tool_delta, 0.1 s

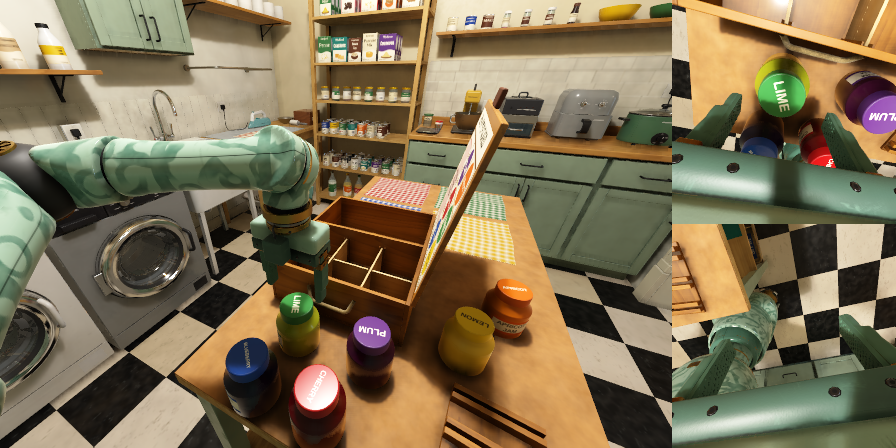R 410 213 -21, -2 100 -5, 91 0 -42, 110. L -68 303 322, 0 100 1, 90 1 -43, 85. Base. Head 25 30. Camera 449, 0 50 87, 100 0 0

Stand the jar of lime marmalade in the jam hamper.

R500500500 L500500504500500500500 B500500500
